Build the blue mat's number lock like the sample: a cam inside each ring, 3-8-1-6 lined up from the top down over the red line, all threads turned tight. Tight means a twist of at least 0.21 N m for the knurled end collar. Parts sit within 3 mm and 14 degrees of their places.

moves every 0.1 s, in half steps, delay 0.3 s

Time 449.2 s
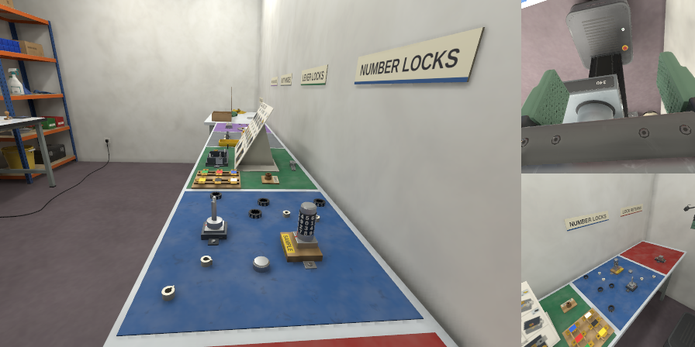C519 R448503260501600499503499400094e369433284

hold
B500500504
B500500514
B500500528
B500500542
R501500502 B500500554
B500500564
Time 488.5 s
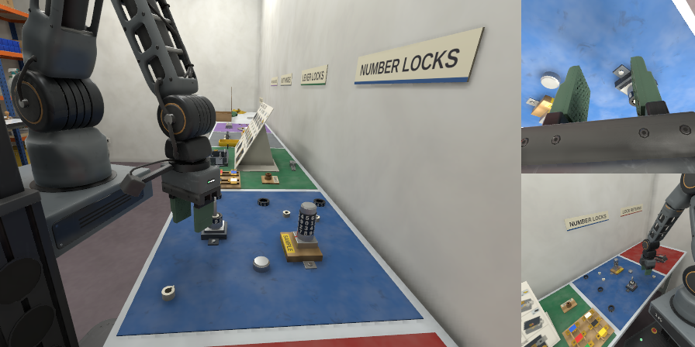C519 R472563353500600501414500552045e432441369

R493546463
R496538480
R498522492
R499508498
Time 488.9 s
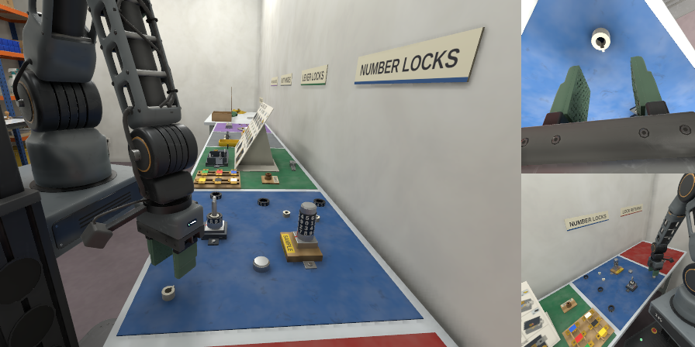C519 R468573336501600501414500550045e437447357

hold
hold
R498512496500496500500
R494524494500494500483
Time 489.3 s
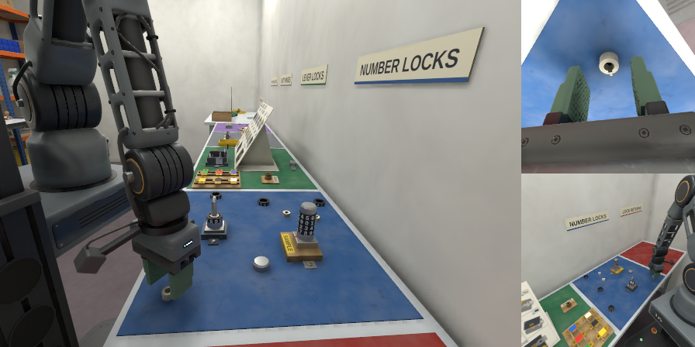C519 R468578334501600500414500550045e440451353

R495526496
R497522499500500500460
R500512500500500500460
R500504500500500500463
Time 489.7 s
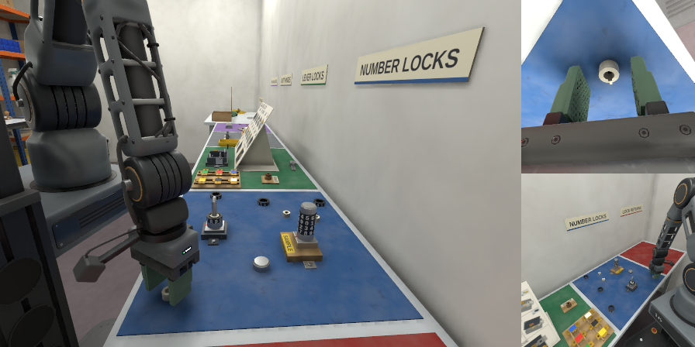C519 R467581333500600500412500548045e442452352

hold
hold
hold
R501496502
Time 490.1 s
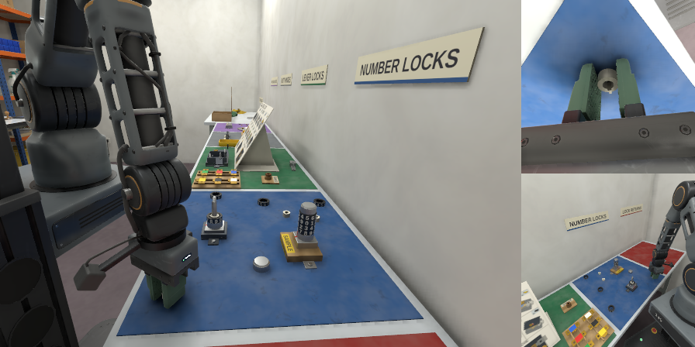C519 R467583333500600500412500548020e443454350

R502476504500496500500
R503452510500488500500
R508430532500460500500
R515420558500428500500
R520428575500406500500
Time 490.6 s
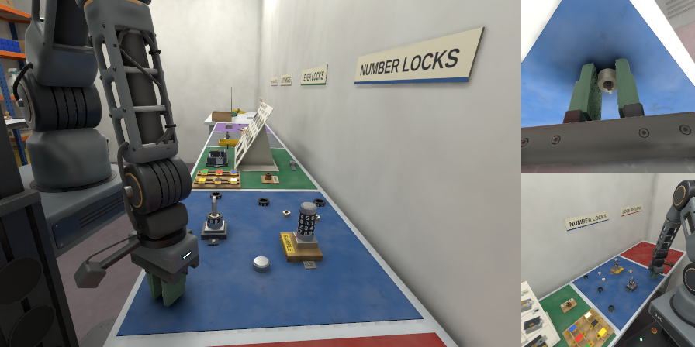C519 R467581333500600500412500547019e442453351

R523442583501394502500
R523454588501390502500
R523462588503390501500
R523468588502390499500
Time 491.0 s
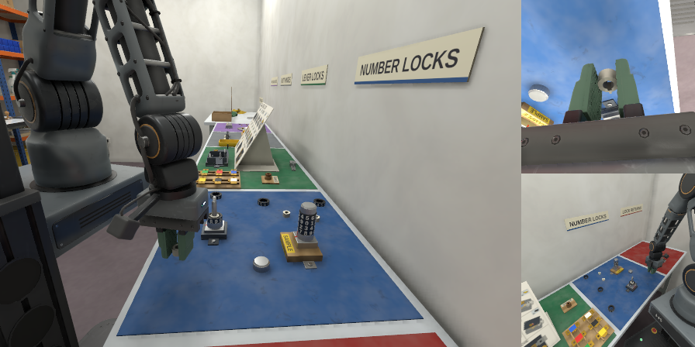C519 R469568341501600499401501514019e434443364

R522472586502392499500
R521478580502400499500
R519486572503410501500
R517494561501422502500
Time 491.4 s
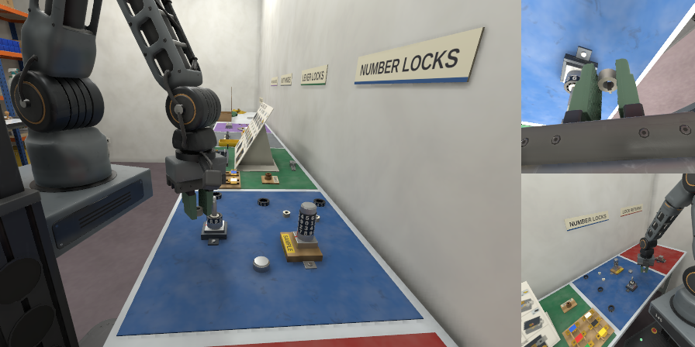C519 R475558362500600499427500432019e428438375

R514500551500436500500
R508508536502456499500
R506514524502472499500
R504512511500486500500
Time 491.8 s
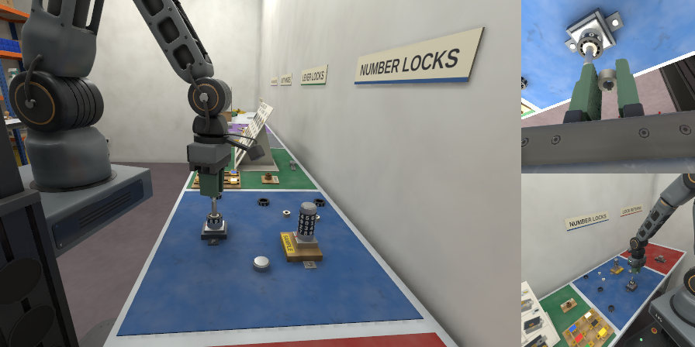C519 R478554376500600500478500402019e427438381

hold
hold
hold
R497504499500498500500
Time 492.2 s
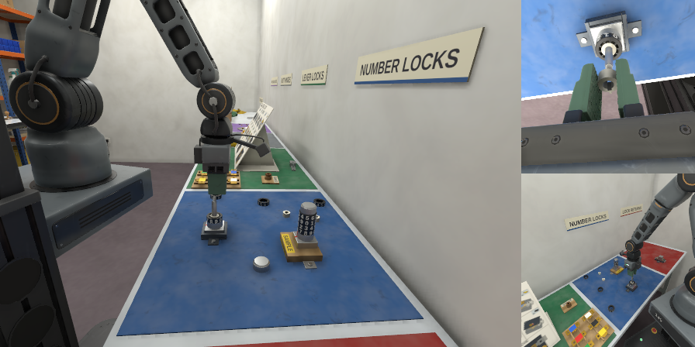C519 R480556383500600500508500400019e430439383

R493506499500494500500
R493508499500494500500
R493510499500494500500
R496516500
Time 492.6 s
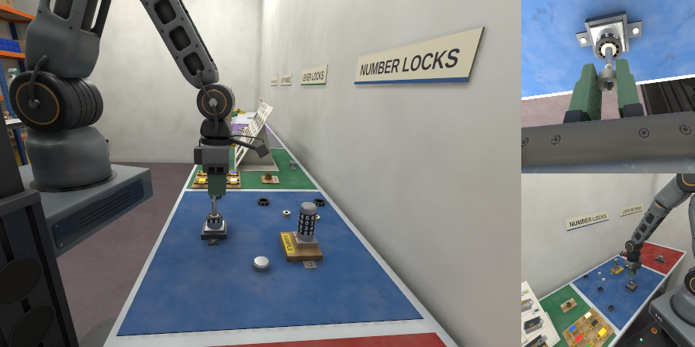C519 R479557383500600500510500400019e430439383

R497518499
R500520500
R500518500
R500514500
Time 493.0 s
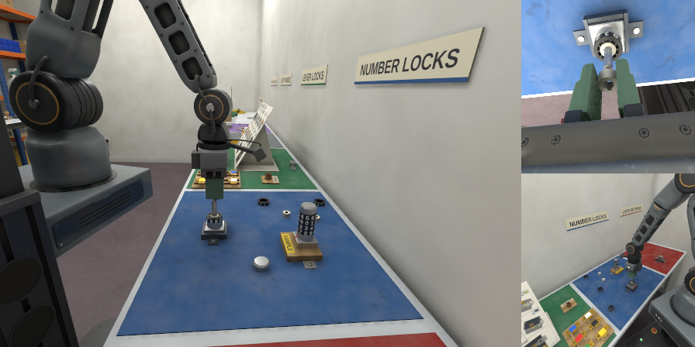C519 R478560383500600500513500401019e431439383

R500510500
hold
hold
R500500500
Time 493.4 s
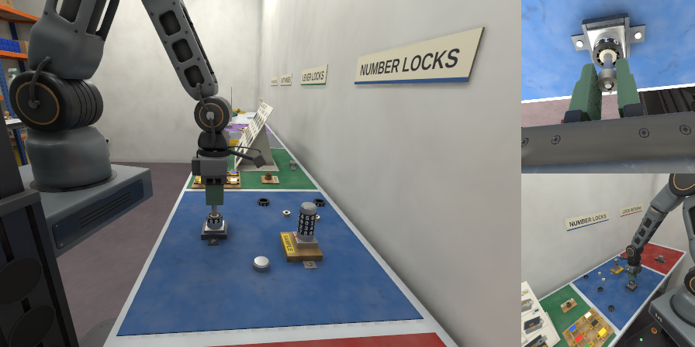C519 R478563382500600500513500401019e435441383

hold
R500502500
R500512500
R500524500
R500530500
R500530500
R500524500
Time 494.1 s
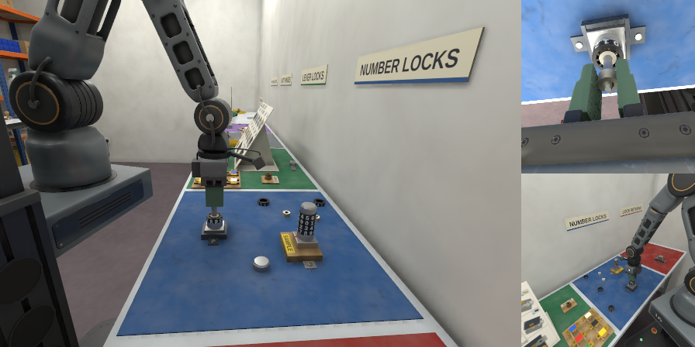C519 R478564382500600500513500401019e436441383

R500516500500500500511
R498508501
hold
hold
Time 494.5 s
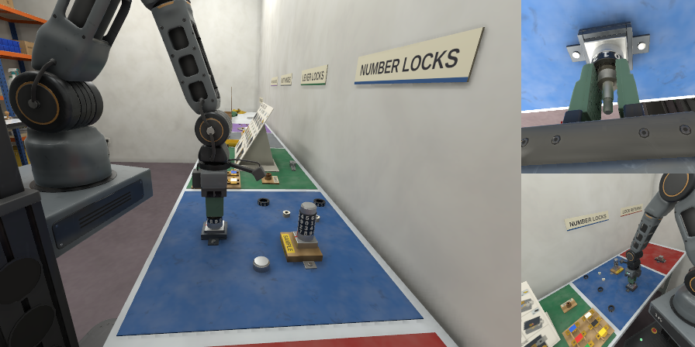C519 R478570382500600500513500401019e442445382

R500496500500500500528
R500474500
R501450502
R499438519502494499500
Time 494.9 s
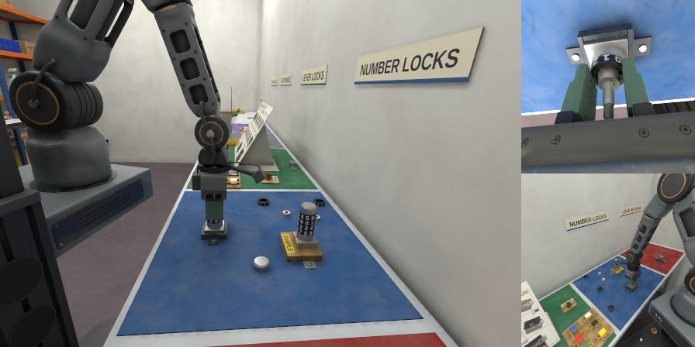C519 R478572383500600500513500401030e443445383

R495442541500488500500
R489464576500480500500
R485492606500472500500
R484516620500466500500
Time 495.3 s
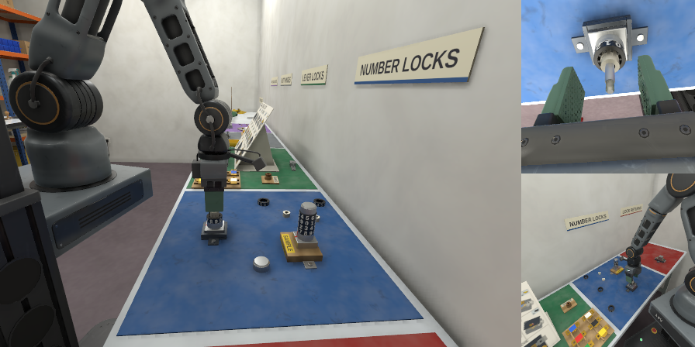C519 R478563384500600500515500401058e435441383

R484530622501466502500
R484542620501466502500
R482550614502468499500
R486554596502474499500
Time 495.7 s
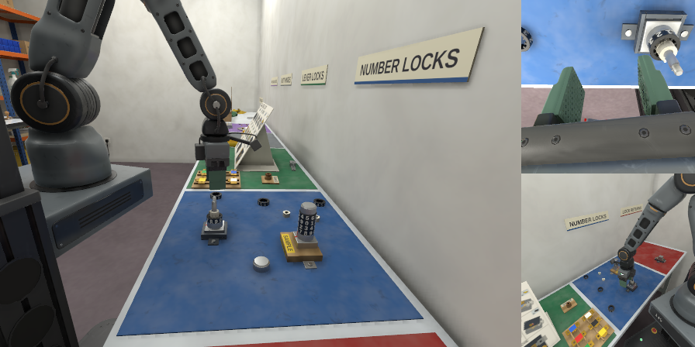C519 R475560404500600499533499406058e431439391

R489556576503480501500
R494552551503486501500
R496544527502492499500
R499526510500496500500
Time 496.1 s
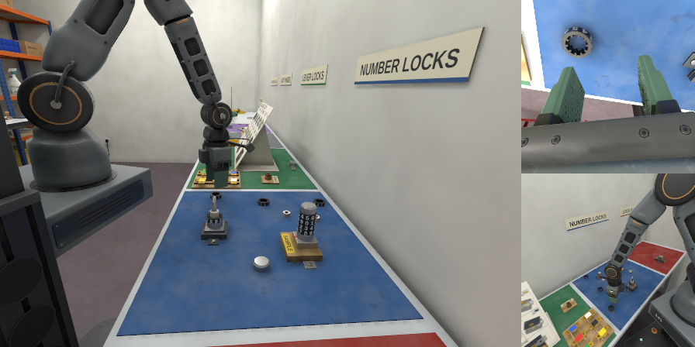C519 R472569427500600499553499415058e437446405

hold
hold
hold
R496512500500496500500
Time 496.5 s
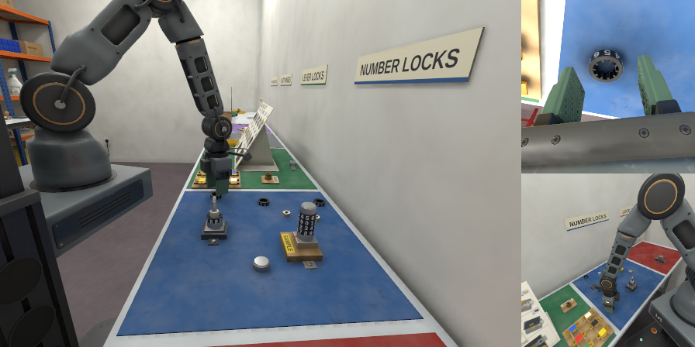C519 R471578434500600500559500419058e442452413

R491522500500492500486
R494526501
R498520501500498500460
R500512500500500500460
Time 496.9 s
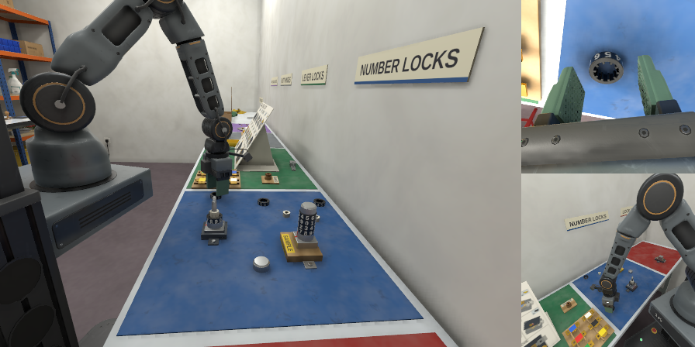C519 R471579434500600500560500420058e442452413

R500504500500500500460
R500500500500500500460
R500500500500500500465
hold
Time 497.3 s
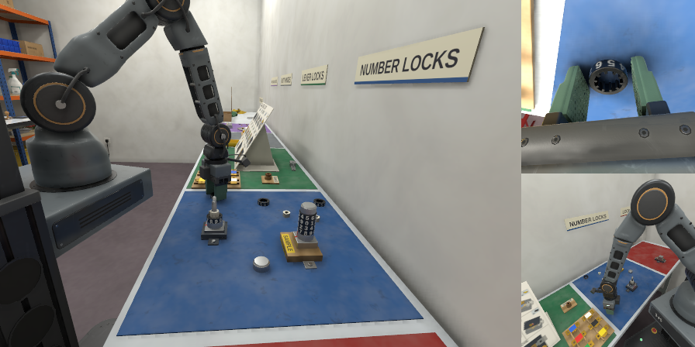C519 R470583434500600500562500421046e445455415

R500496500
R499476498
R501454493500504500500
R506432469500514500500
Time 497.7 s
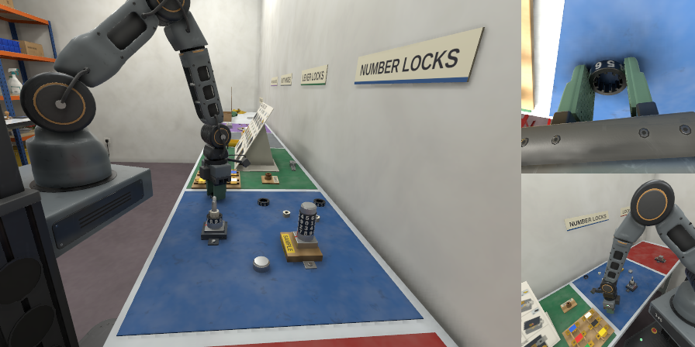C519 R470583434500600500562500421034e445455415

R511422444500528500500
R514424422500540500500
R516434407500546500500
R517446397500550500500
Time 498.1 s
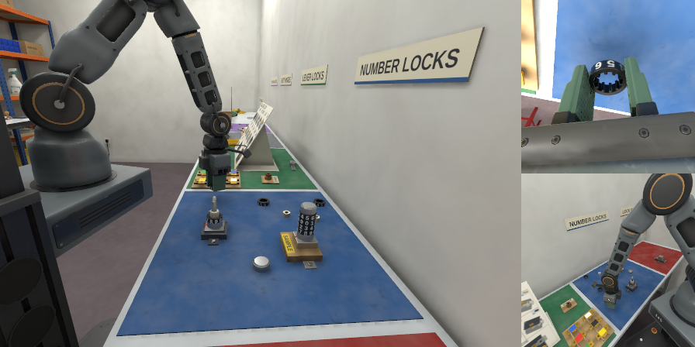C519 R471572430500600500556500417034e440449410

R519454392498552501500
R520462389498554501500
R520468391498554501500
R518480399498550501500
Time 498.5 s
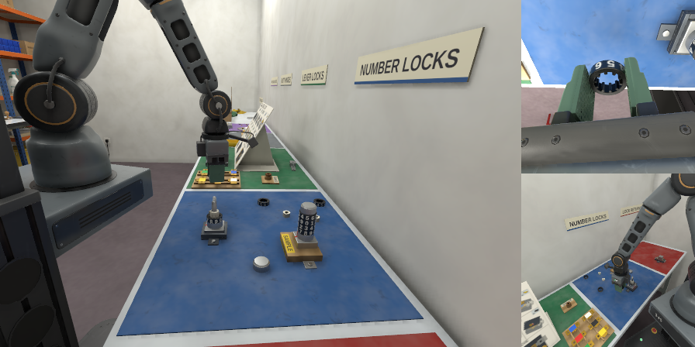C519 R474559410500600501525501403034e430440395

R516492412497542499500
R511516441497530499500
R507534467498516501500
R504542486498506501500
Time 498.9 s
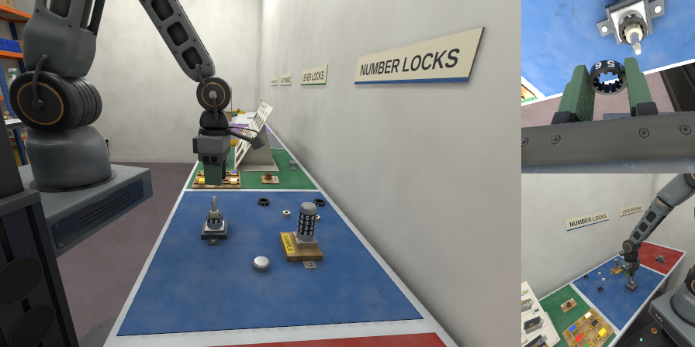C519 R477553391500600501493501400034e426437385

R502534495
R500520500
hold
hold
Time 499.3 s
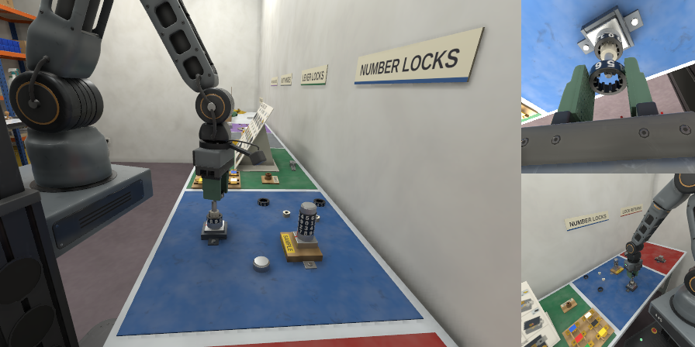C519 R479559382500600500478500402034e431439382

hold
R496506500500498500500
R494512501500496500500
R494520501500496500500
R498524501
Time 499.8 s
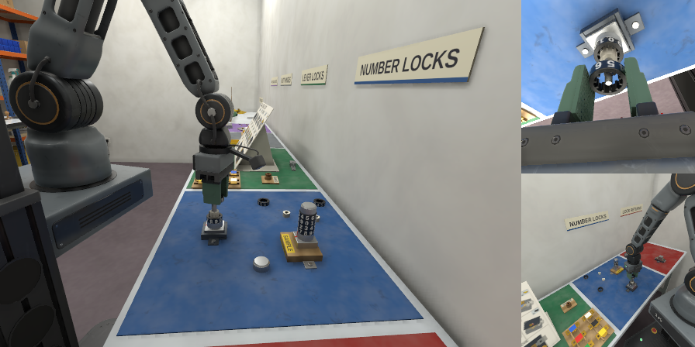C519 R479561382500600500478500402034e434440382

R500526500
R500524500
R500520500
R500514500
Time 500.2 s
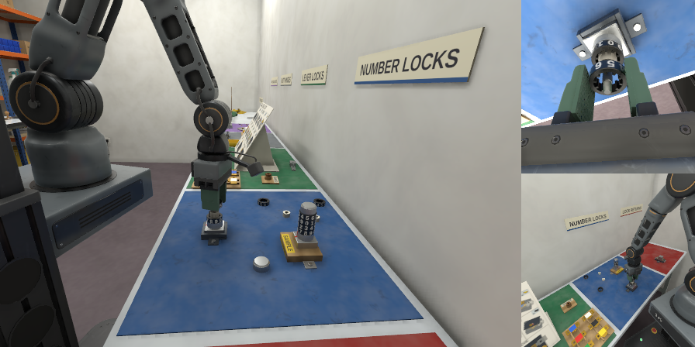C519 R478566382500600500481500402034e437442382

hold
R500502500
hold
hold
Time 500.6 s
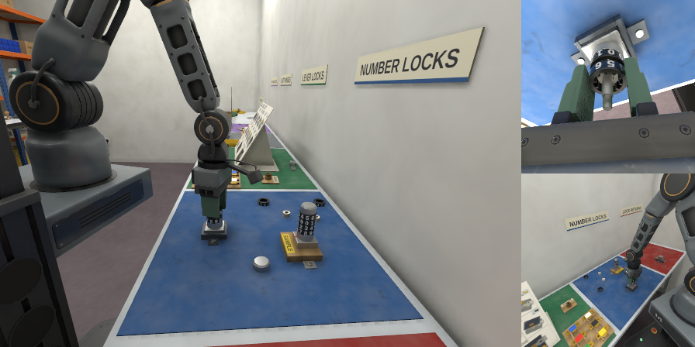C519 R478569382500600500481500402034e440444382

R500506500
R500514500500500500511
R500512500
hold
hold
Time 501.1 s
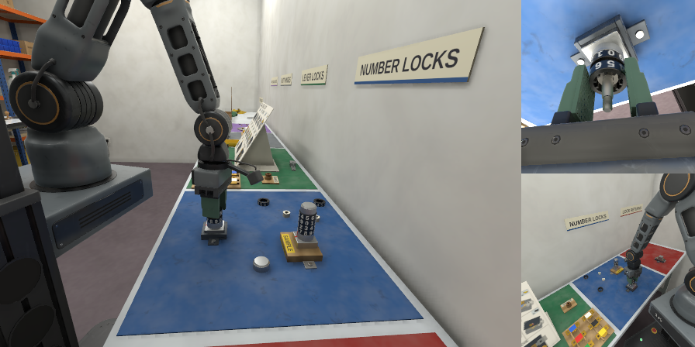C519 R478570382500600500481500402034e441444382

hold
hold
R500496500
R500474500
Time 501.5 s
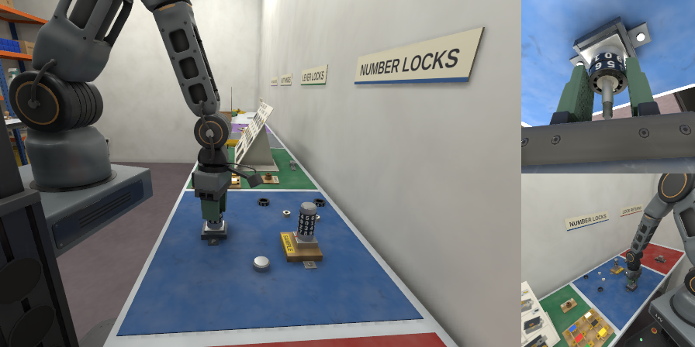C519 R478571382500600500481500402041e442445382

R504450503500498500500
R516438509502484499500
R538442520500466500500
R568466538500438500500
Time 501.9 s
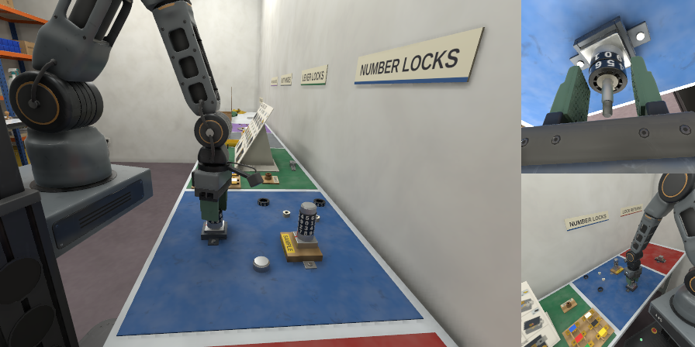C519 R478570382500600500481500402045e441444382

R595494553500414500500
R608518560500400500500
R609530559500400500500
R604540557502402499500
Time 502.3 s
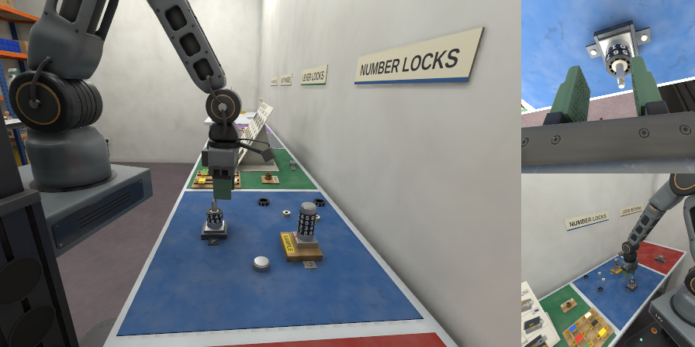C519 R486558387500600500505500400045e435441384

R600550555502408499500
R588556548502420499500
R568556538502436499500
R543552524502458499500
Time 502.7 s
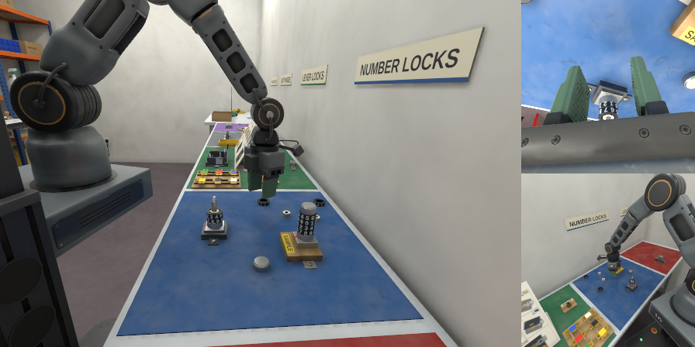C519 R508563399500600500569500428045e451452390

R523544513501478497500
R509526504499492498500
R503510501
hold
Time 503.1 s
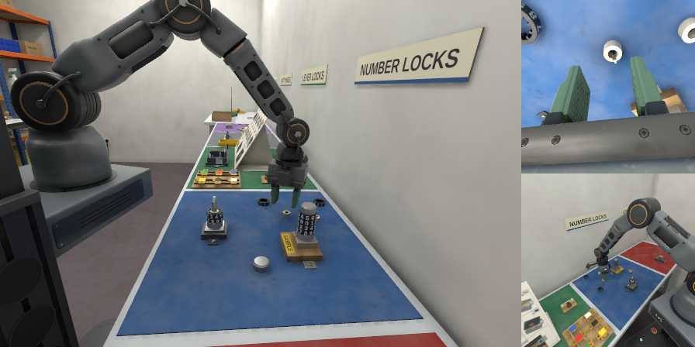C519 R523574407499600500595501468045e463466395

hold
R500510500500496500500
R500520500500494500483
R500526500
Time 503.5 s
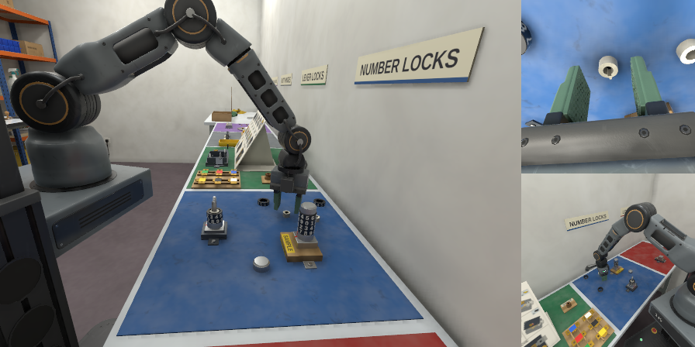C519 R524578408500600500596500471045e465469396

R500522500502498499460
R500512500502500499460
R499504498500500500466
R500500500
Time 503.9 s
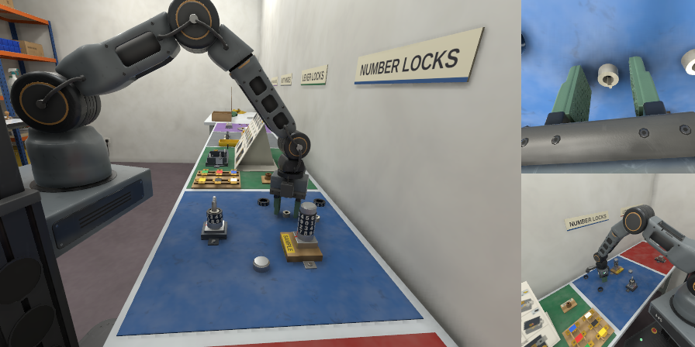C519 R524582408500600500597500474038e466471396

hold
hold
R500496500
R497476499500502500500
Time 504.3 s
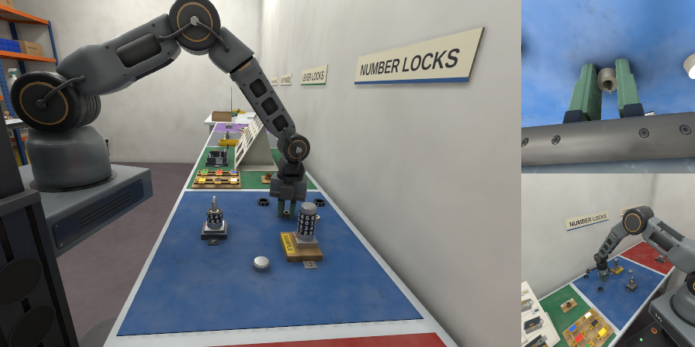C519 R524583408500600500597500474019e467472396

R493450495500506500500
R470428482500524500500
R447420470500542500500
R424424457500558500500
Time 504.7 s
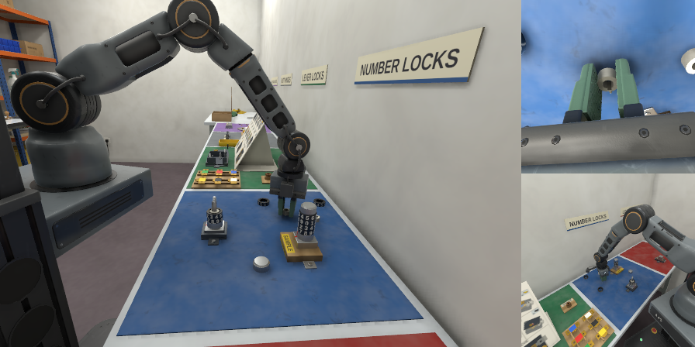C519 R524580408500600500596500473019e466471396

R413434449499570503500
R404448445499576503500
R403456443499578503500
R408466448498574501500
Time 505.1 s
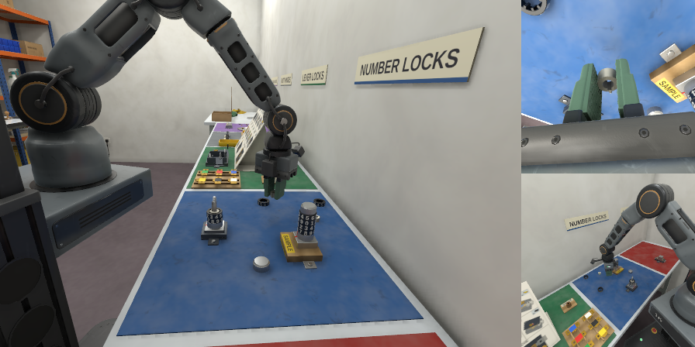C519 R511564401501600500583499444019e455456392

R415474453498568501500
R425484459500558500500
R438494465501548502500
R457506476499534503500
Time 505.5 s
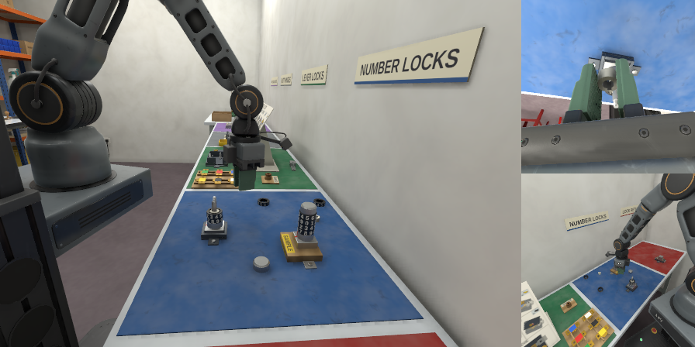C519 R492556390501600500542500409019e439443386

R475514484498522501500
R489512492
hold
hold
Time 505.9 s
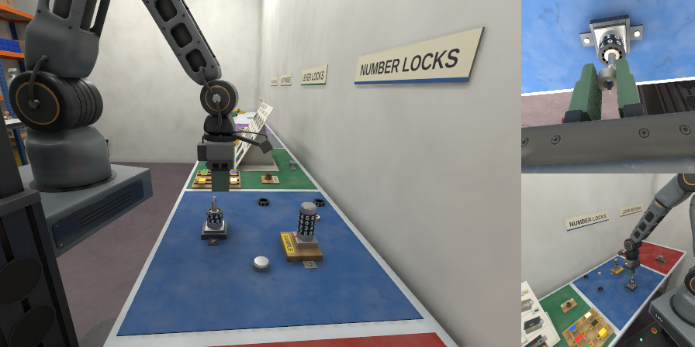C519 R481555383500600500512500401019e429438383

hold
R496504500
R493508499
R491508500
R491510500500502500500
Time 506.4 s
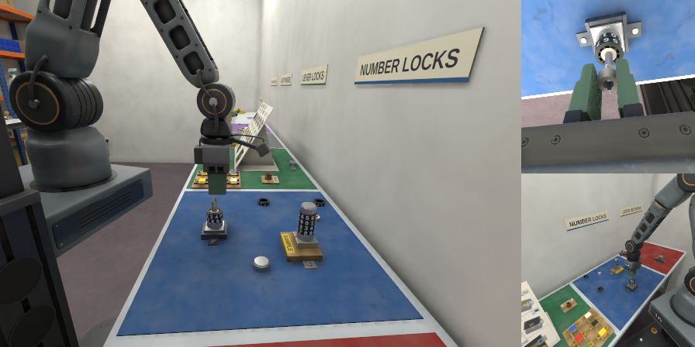C519 R480556383500600500510500400019e430438383

R496514500
R497518499
R500520500
R500520500
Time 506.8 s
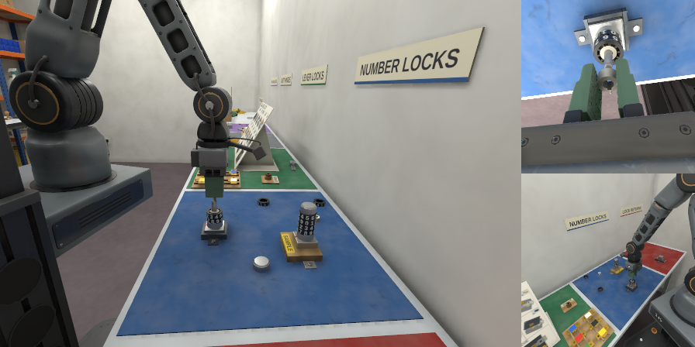C519 R478558383500600500509500400019e430439383

R500514500
R500510500
hold
hold
